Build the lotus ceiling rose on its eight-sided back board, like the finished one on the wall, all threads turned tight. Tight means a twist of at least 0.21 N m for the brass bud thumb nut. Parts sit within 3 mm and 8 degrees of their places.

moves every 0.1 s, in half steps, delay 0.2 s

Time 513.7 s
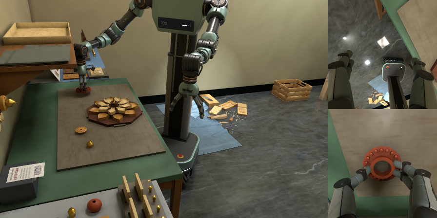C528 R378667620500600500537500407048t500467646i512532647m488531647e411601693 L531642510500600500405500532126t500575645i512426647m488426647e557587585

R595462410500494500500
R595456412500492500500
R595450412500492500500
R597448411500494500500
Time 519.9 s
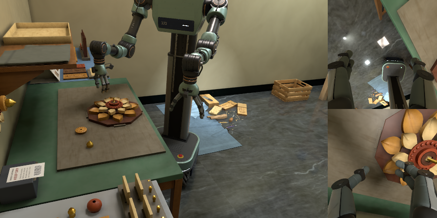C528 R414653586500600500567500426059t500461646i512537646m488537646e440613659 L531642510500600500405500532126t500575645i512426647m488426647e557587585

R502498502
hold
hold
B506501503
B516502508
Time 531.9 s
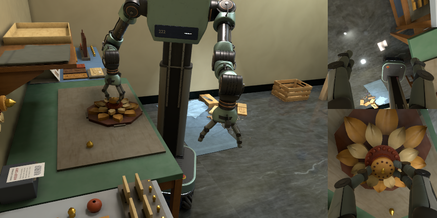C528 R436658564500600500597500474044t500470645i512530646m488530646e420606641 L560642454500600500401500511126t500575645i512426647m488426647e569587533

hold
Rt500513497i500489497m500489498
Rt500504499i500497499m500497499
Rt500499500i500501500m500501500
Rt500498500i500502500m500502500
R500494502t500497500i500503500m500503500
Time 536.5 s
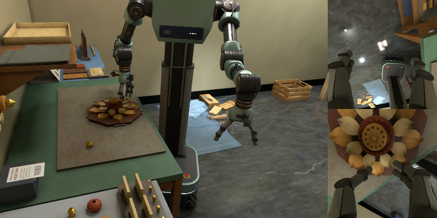C528 R454653562501600500532500595043t500470645i512530646m488530646e441613638 L576642458500600500400500504126t500575645i512426647m488426647e580587537

R504520503t500502500i500499500m500499500
R498514500t500498500i500499500
R498506500t500495501i500502501
hold
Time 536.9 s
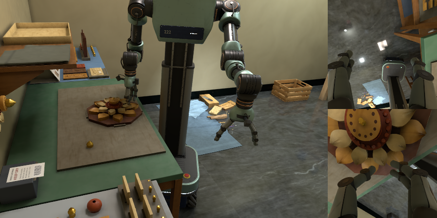C528 R459659564500600500527500596031t500477644i512525646m488524646e457615642 L577642458500600500400500504126t500575645i512426647m488426647e580587537

R502498502
hold
hold
hold
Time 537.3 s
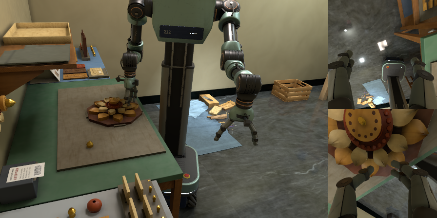C528 R459660563500600500527500596037t500472645i512527647m488527646e457615642 L577642458500600500400500504126t500575645i512426647m488426647e580587537

R500500502
R500506502
R502510502498498498500
R502510502
R500510502500500500500
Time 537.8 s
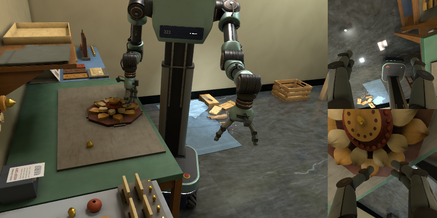C528 R459661563500600500527500596038t500472645i512527647m488527646e457615642 L577642458500600500400500504126t500575645i512426647m488426647e580587537

R500510502
R500510500
R500510502
R500510502
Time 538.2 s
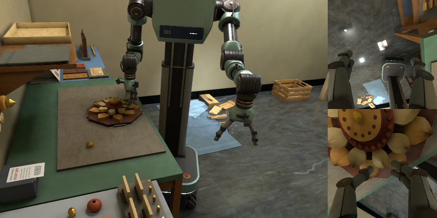C528 R459663564500600500527500596038t500472645i512527647m488527646e457615643 L577642458500600500400500504126t500575645i512426647m488426647e580587537

R500508502
R501504496
R499500494
R497498492
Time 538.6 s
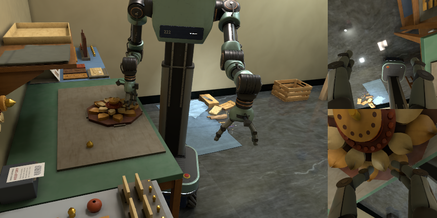C528 R459665563500600500527500596038t500472645i512527647m488527646e457614643 L577642458500600500400500504126t500575645i512426647m488426647e580587537

R497498492
hold
R500498502
R501494506
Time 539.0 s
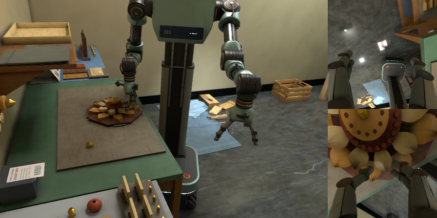C528 R458665561500600500527500596038t500472645i512527647m488527646e456615641 L577642458500600500400500504126t500575645i512426647m488426647e580587537

R501492506
hold
hold
R500488502
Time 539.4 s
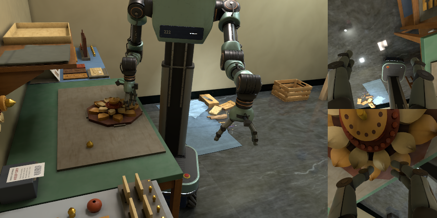C528 R458665562500600500527500596038t500472645i512527647m488527646e456615641 L577642458500600500400500504126t500575645i512426647m488426647e580587537

R500478502
R500472502
R502470502
R502474502
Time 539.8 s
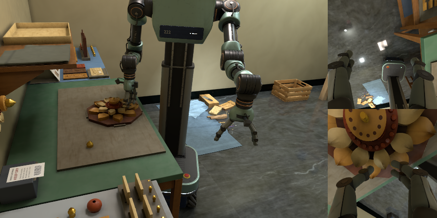C528 R458662562500600500527500596038t500472645i512527647m488527646e456615641 L577642458500600500400500504126t500575645i512426647m488426647e580587537

R500482502
R500490502
hold
hold
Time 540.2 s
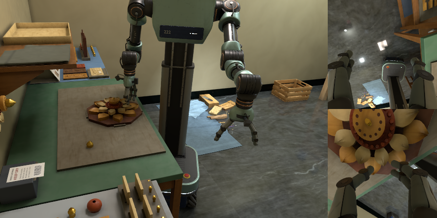C528 R458657562500600500527500596038t500472645i512527647m488527646e454615640 L577642458500600500400500504126t500575645i512426647m488426647e580587537

R499500492500502500500t500498500i500502500m500502500
R495502475500504500500
R488502444500510500500t500498500
R482504413500516500500
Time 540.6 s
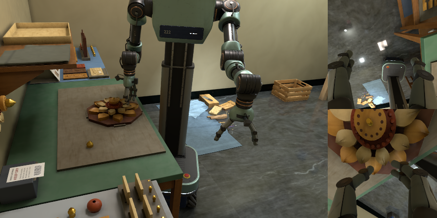C528 R458657561500600500528500596039t500471645i512528647m488527646e454616639 L577642458500600500400500504126t500575645i512426647m488426647e580587537

R477506390500520500500
R476506382500520500500
R476506384500520500500
R479508392500520502500
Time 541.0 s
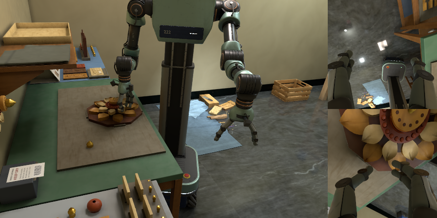C528 R455659544501600500538500593042t500470645i512529647m488528646e451621620 L577642458500600500400500504126t500575645i512426647m488426647e580587537

R483508421498516502500
R489508448498510500500
R495508479
R499504496
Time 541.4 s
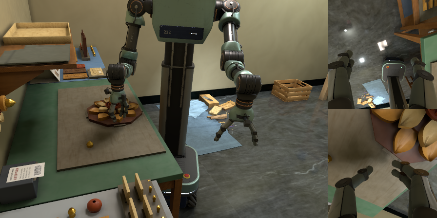C528 R450661519500600501551499586042t500470645i512529647m488529646e451620598 L577642458500600500400500504126t500575645i512426647m488426647e580587538

R502502502
R502500502
hold
hold
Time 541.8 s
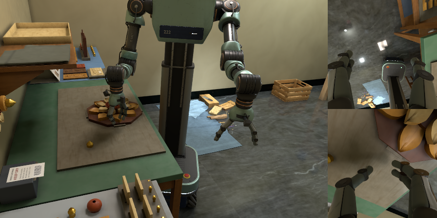C528 R450662517501600501552499586042t500470645i512529647m488529646e451620595 L577642458500600500400500504126t500575645i512426647m488426647e580587538

B500500496
B500500484
B500499473
B500499473
B500500485
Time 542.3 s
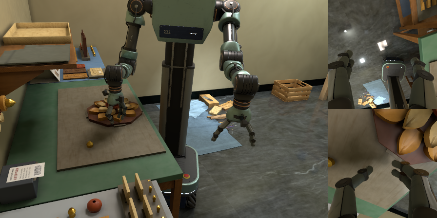C528 R447662520500600501554499584042t500470645i512529647m488529646e450620596 L572642456500600500400500507126t500575645i512426647m488426647e578587537

hold
hold
hold
hold
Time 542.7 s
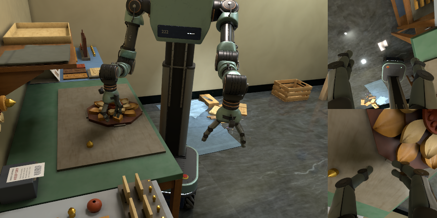C528 R442663523501600500557499582042t500470645i512529647m488529646e449620601 L564642455500600500401500511126t500575645i512426647m488426647e573587534

hold
R495500493t500502500i500498500m500499500
R491500479498502502500t500504499i500497499m500498500
R477500448498504502500t500502500i500498500
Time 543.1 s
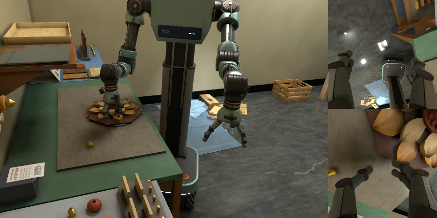C528 R442662523500600500557499582042t500470645i512529647m488529646e449620600 L565642455500600500401500511126t500575645i512426647m488426647e574587534

R465500418500506500500t500504499i500496499m500497500
R452500394500506500500t500499500i500500501m500500501
R449502388500506500500i500501500
R452500396498506500500t500498501m500501500
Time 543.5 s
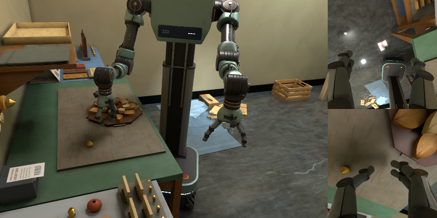C528 R436663509500600500560500580035t500474645i512526646m488526646e447617590 L565642455500600500401500511126t500575645i512426647m488426647e574587534

R458500409498506502500
R468504429498506502500
R480510453
R491516477
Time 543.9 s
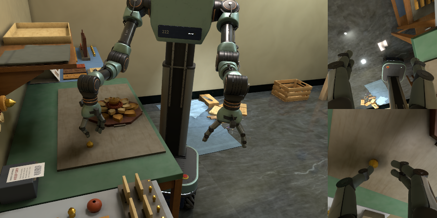C528 R426664487500600500563500577038t500472646i512527647m488527647e443605567 L565642454500600500401500511126t500575645i512426647m488426647e574587534

R497516494
R500512502
hold
hold
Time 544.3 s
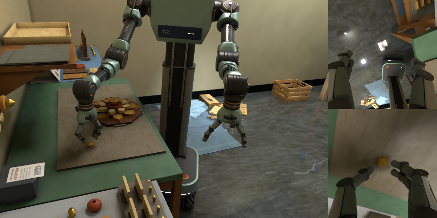C528 R424668482500600500564500577038t500472646i512527647m488527646e443598559 L565642454500600500401500511126t500575645i512426647m488426647e574587534

R501500504
R501506504
R501512504
R499520504
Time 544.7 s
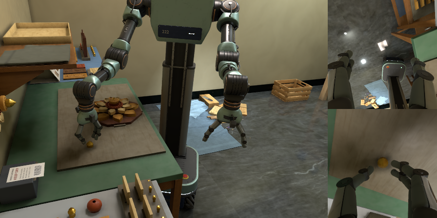C528 R424668482500600500564500577038t500472646i512527647m488527646e443598559 L565642455500600500401500511126t500575645i512426647m488426647e574587534

R499526504
R501524504
R501518504
hold
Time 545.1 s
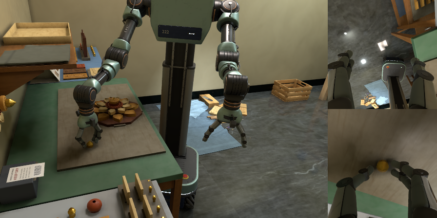C528 R424674482500600500564500577038t500472646i512527647m488527646e443598559 L565642455500600500401500511126t500575645i512426647m488426647e574587534

hold
Rt500505500i500496500m500496500
Rt500512500i500488500m500488500
Rt500512500
Rt500506500i500490500m500495500
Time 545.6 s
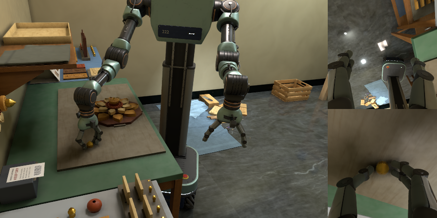C528 R424675483500600500564500577037t500473646i512527646m488527646e443597558 L565642455500600500401500511126t500575645i512426647m488426647e574587534

R502496502t500502499i500499500
R501494504t500508497i500495498m500495498
R501484506t500515494i500491496m500490496
R502474512500498500500t500514495
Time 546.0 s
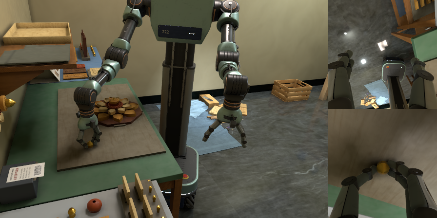C528 R424675482500600500564500577023t500479646i512519647m488519647e443597558 L565642455500600500401500511126t500575645i512426647m488426647e574587534

R507472535500492500500i500490496
R514474559500486500500t500513495i500489496m500490497
R519476581500482500500t500515494i500488496m500489497
R520474590500478500500t500517493i500487495m500488496
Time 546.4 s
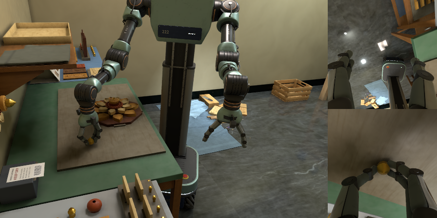C528 R425671485500600500562500578020t500482645i512519647m488518646e443602563 L565642454500600500401500511126t500575645i512426647m488426647e574587534

R523474598502476500500i500486495m500487496
R524468604502474500500t500517493
R525464611500472500500
R526460615500472498500
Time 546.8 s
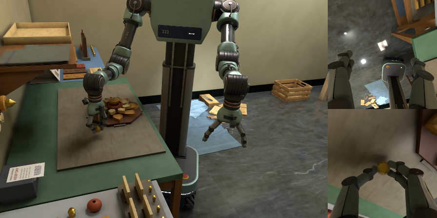C528 R429666504500600500549500587019t500482645i512519646m488517646e442614583 L565642455500600500401500511126t500575645i512426647m488426647e574587534

R526456617502472498500
R526454619502470500500
R526456615500472500500
R526460615500472498500
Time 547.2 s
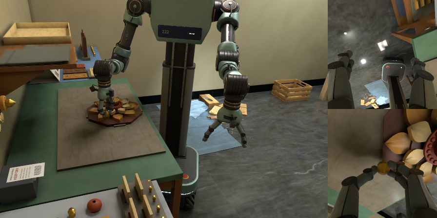C528 R434659526500600500533500594019t500482645i512519646m488517646e438618607 L565642455500600500401500511126t500575645i512426647m488426647e574587534

R525466611502472498500
R521476596502476500500
R516486571500482500500
R510496542500490498500
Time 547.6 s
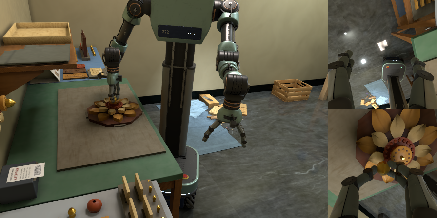C528 R440650553500600500509500600019t500482645i512519646m488517646e427612629 L565642455500600500401500511126t500575645i512426647m488426647e574587534

R506500517502496498500
R501502504
hold
R500500502
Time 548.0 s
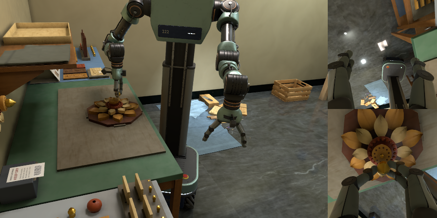C528 R442649564500600500500500600019t500482645i512519646m488517646e421606639 L565642455500600500401500511126t500575645i512426647m488426647e574587534

hold
hold
hold
hold
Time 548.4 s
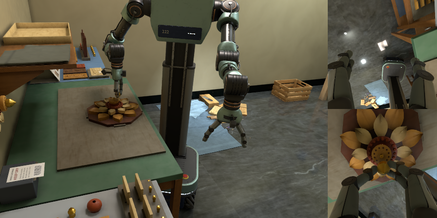C528 R442649564500600501500499600019t500482645i512519646m488517646e421606639 L565642455500600500401500511126t500575645i512426647m488426647e574587534

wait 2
R492500501498500500500
R482500499
R478502499
R480502499
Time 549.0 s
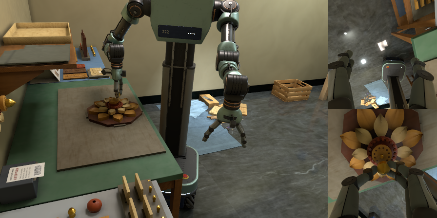C528 R441649564500600500501500600019t500482645i512519646m488517646e419604639 L565642455500600500401500511126t500575645i512426647m488426647e574587534

R488500500
R494498501
hold
hold
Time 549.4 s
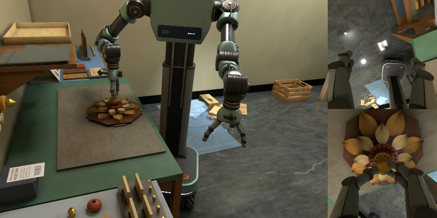C528 R437650563500600500500500600019t500482645i512519646m488517646e411598638 L565642455500600500401500511126t500575645i512426647m488426647e574587534

hold
R502498502
R502502502500500502500
R502504502
R502506502
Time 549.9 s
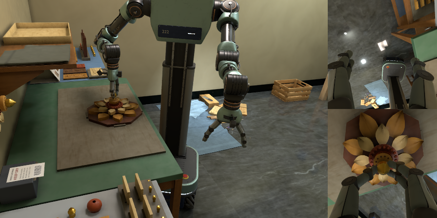C528 R437650563500600500501500600019t500482645i512519646m488517646e410597638 L565642455500600500401500511126t500575645i512426647m488426647e574587534

R502508502
R502510502
R500510502
R500510502
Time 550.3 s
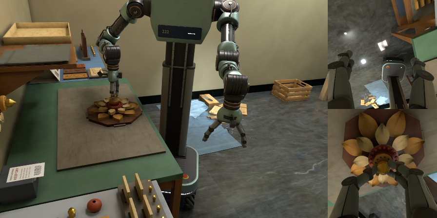C528 R437652563499600500501500600019t500482645i512519646m488517646e413600639 L565642455500600500401500511126t500575645i512426647m488426647e574587534

hold
R502496502
hold
hold
